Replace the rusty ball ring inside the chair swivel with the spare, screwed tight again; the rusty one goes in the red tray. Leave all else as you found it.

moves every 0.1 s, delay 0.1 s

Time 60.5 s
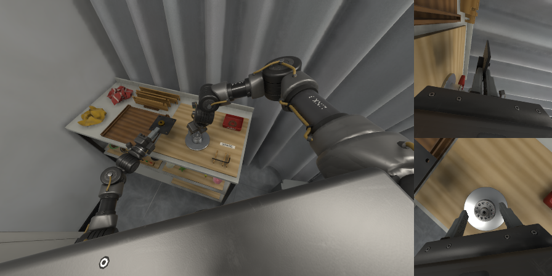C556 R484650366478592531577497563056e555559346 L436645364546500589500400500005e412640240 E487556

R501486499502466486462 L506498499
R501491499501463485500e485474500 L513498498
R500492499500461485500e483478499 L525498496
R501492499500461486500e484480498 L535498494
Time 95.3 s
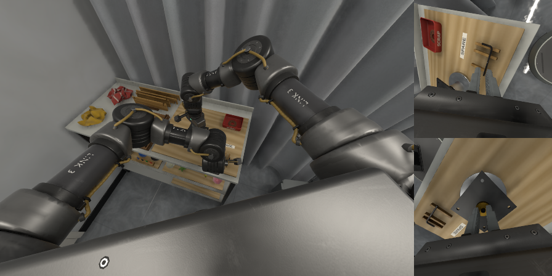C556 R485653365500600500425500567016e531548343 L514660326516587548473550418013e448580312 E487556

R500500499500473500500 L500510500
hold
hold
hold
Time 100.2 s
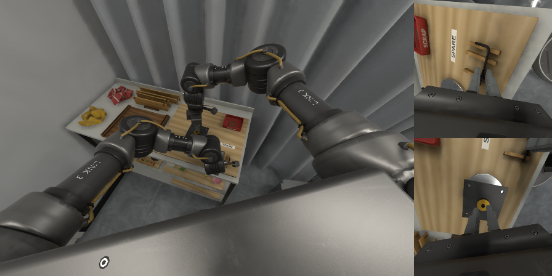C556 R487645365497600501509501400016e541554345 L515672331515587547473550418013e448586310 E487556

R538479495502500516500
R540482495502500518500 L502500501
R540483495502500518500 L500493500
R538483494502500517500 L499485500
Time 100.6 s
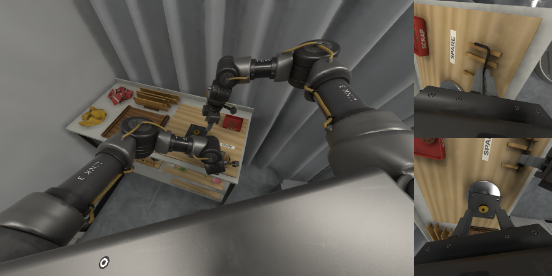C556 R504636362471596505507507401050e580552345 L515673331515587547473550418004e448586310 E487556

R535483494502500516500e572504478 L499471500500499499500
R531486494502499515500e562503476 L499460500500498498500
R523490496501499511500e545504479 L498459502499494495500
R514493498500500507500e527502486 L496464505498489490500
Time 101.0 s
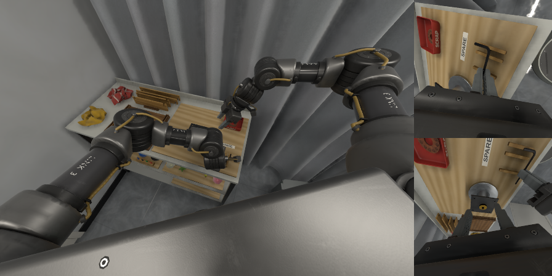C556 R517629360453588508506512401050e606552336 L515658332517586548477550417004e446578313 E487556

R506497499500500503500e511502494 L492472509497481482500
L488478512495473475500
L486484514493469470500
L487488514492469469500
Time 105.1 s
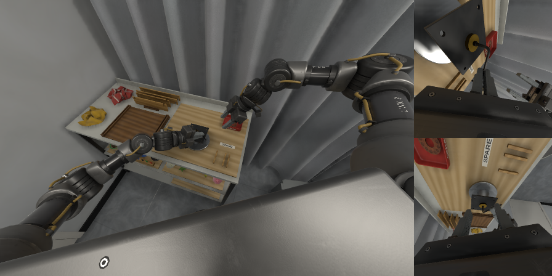C556 R519628360451587508506512401050e609553334 L493646355573550547542413527004e395614281 E487556

L499500499500503500500
hold
hold
L499500499500503500500
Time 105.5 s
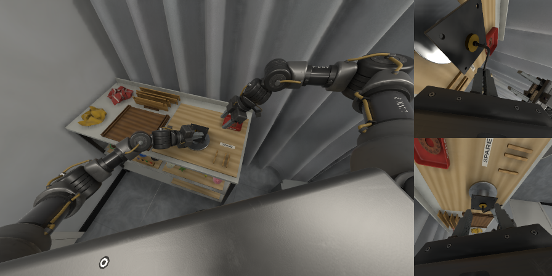C556 R519628360451587508506512401050e609553334 L493646355574550545543413526004e395613281 E487556

L497500498500507500500
L495500497500511500500
L494500497500514501500
L493500497500514501500
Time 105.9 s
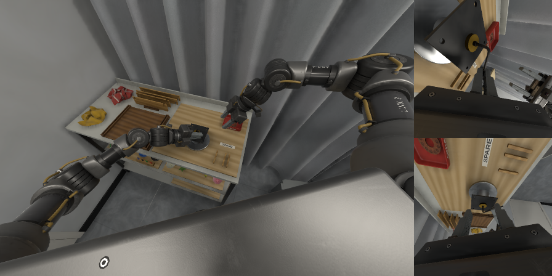C556 R519628360451587508506512401050e609553334 L491646354580550533546413519004e394609285 E487556

L492501497500514501500
L492501498500514501500
L491501498500515501500
L491501499500514501500
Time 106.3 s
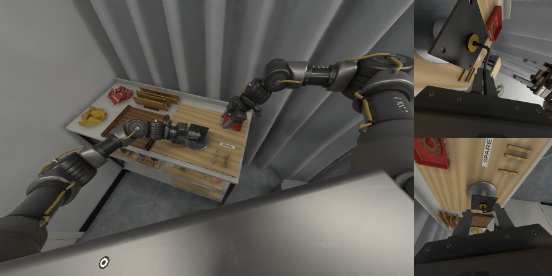C556 R519628360451587508506512401050e609553334 L489646353585550518549413511004e393604289 E487556

L491501500500514501500
L490501500500514501500
L490501501501514501500
L491502501501512501500
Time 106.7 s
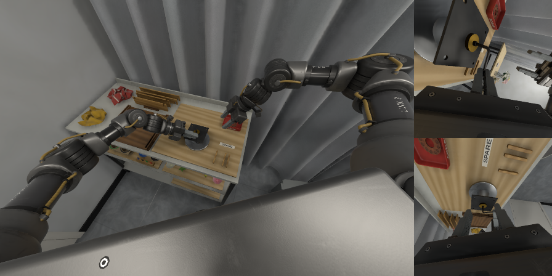C556 R519628360451587508506512401050e609553334 L486646352587549500549413501004e397596297 E487556

L492501502501509501500
L494501502501505501500
hold
hold
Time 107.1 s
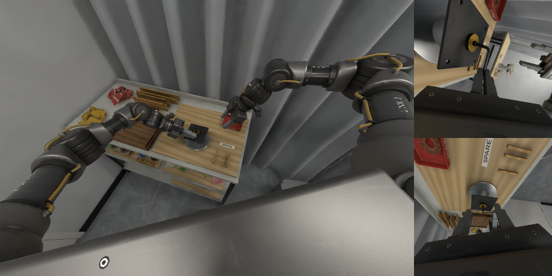C556 R518628360450587508506512401050e609553335 L484646352586549490549413495004e402590303 E487556

L501501501500495501500
L505500500500490500500
L506499500500488500500
L505498500500490500500
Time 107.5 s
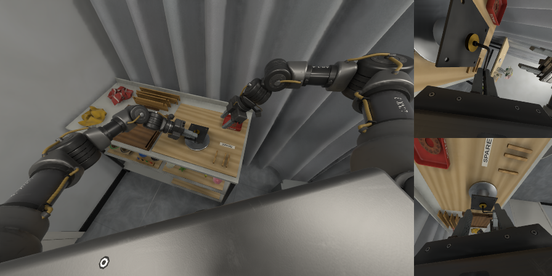C556 R519628360451587508506512401050e609553334 L486646352587550498550413499004e399593300 E487556

L503498500500492500500
L502497500500494499500
L500497500500499499500
L499496500500504500500
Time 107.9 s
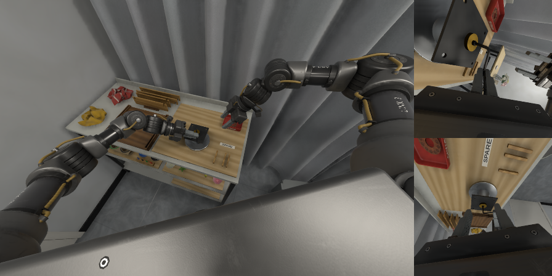C556 R519628360451587508506512401050e609553334 L487645352587549506549413504004e395598295 E487556

L499496500
L500495500500503500500
L500495499500501500500
hold
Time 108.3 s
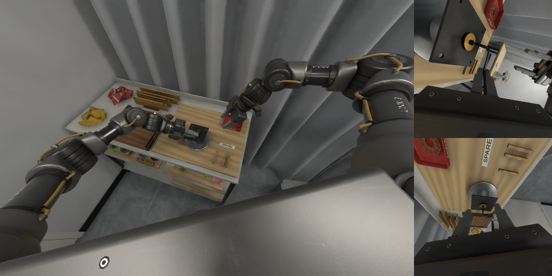C556 R519628360451587508506512401050e609553334 L487644352587549502549413502004e396596297 E487556

L499498500
hold
L500499500
hold
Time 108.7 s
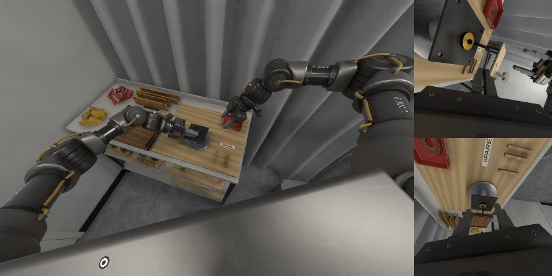C556 R519628360451587508506512401050e609553334 L487643352587550502550413502004e396595297 E487556

hold
L500493500
L501487499502501501500
L506488496512504506500
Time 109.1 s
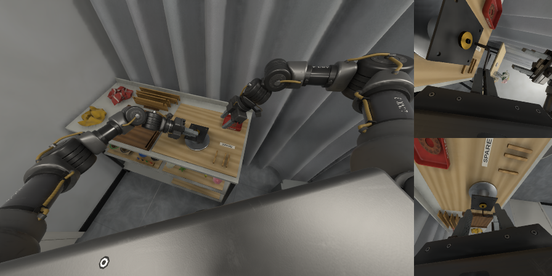C556 R519628360451587508506512401050e609553334 L487641352587550503550413502004e396595297 E487556

L512493492523508511500
L516500489530511515500
L516506488531513517500
L516508488531515518500
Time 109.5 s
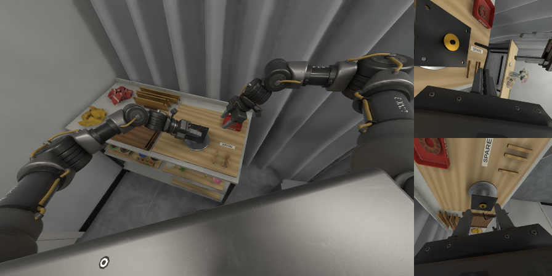C556 R519628360451587508506512401050e609553334 L493640348577563512563431463004e394592298 E487556

L516508488529516519500
L517509488528518521500
L517508488527519522500
L516508488525520523500
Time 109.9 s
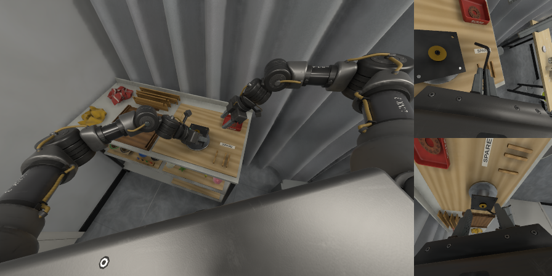C556 R519628360451587508506512401050e609553334 L499644343561576523562473426004e400587303 E487556

L515508488523520523500
L516508488522520524500
L516507488520522525500
L515507488518522527500
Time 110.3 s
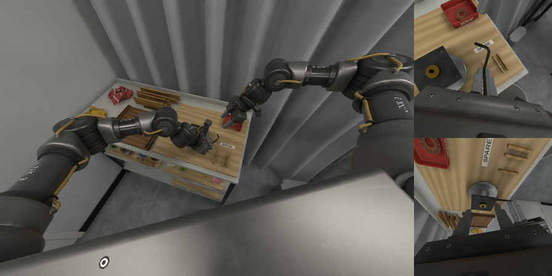C556 R519628360451587508506512401050e609553334 L506647339542584534539517409004e415580311 E487556

L515507488516523528500
L515509487514523528500
L515511487512523528500
L513517489509520525500
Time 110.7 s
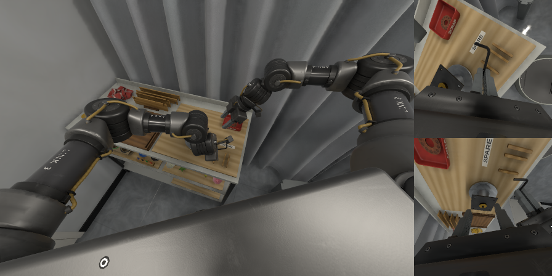C556 R519628360451587508506512401050e609553334 L511650334523588541501542409004e433573315 E487556

L510523492507516520500
L505534495504509512500
L502540497502504505500e511529490
L500536499e498536489
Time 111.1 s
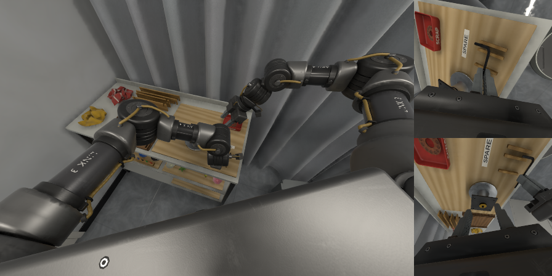C556 R518628360450587508506512401050e609553335 L514661332509589545473546415004e453573314 E487556

L500526499e493532490
L500517500500500500500e493522493
L500511500500500500510e495515495
L500504500500500500509e497508497
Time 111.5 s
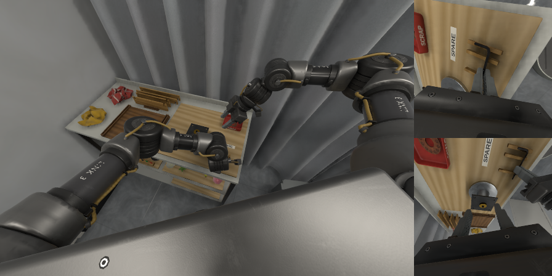C556 R519628360451587508506512401050e610553334 L515671331509589545472546416004e452585310 E487556

Le498503499
hold
hold
hold
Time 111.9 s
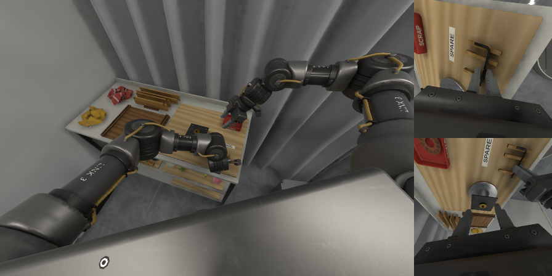C556 R519628360451587508506512401050e609553334 L515672331509589545472546416013e451587309 E487556

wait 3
L499496498
L499491495
L499484493
L499478493500500500537
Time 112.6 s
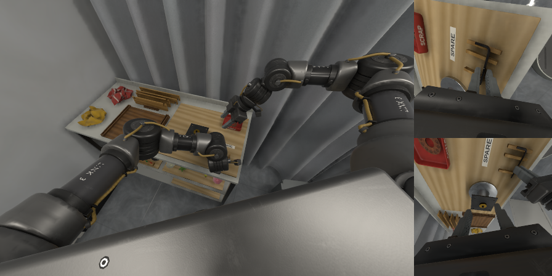C556 R519628360451587508506512401050e609553334 L514669330509589545472546416013e451586309 E487556

L499468494e503480507
L499461495e507466511
L500461497e511455512
L500466499e513451510
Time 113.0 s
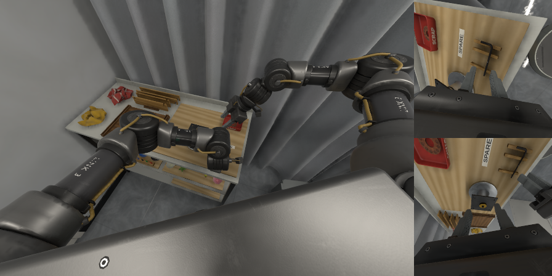C556 R519628360451587508506512401050e609553334 L514656328509589546472546416046e453574313 E487556

L499475500e508461507
L499485499e505477503
L499493500e502490501
L500497500e502496500
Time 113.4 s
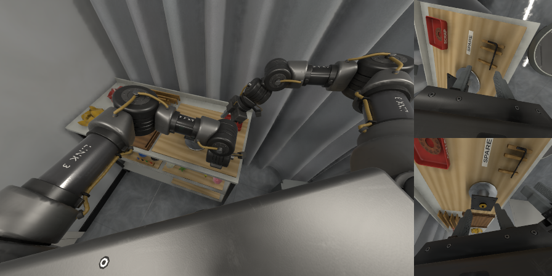C556 R519628360450587508506512401050e609553334 L514647328509589546472546416050e455563315 E487556

hold
hold
hold
hold
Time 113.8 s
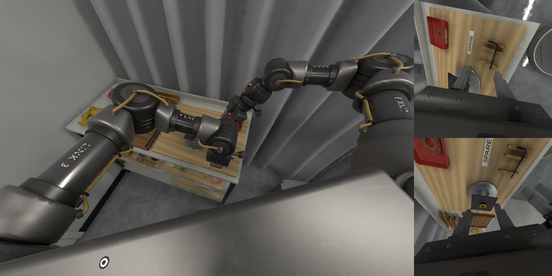C556 R519628360451587508506512401050e609553334 L514646328509589545472546416050e456562315 E487556

hold
hold
hold
hold
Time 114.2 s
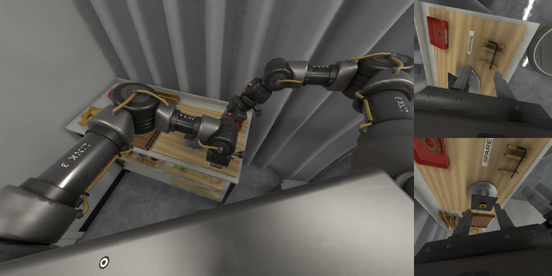C556 R519628360451587508506512401050e609553334 L514646328509589545472546416050e456562315 E487556

hold
hold
hold
hold
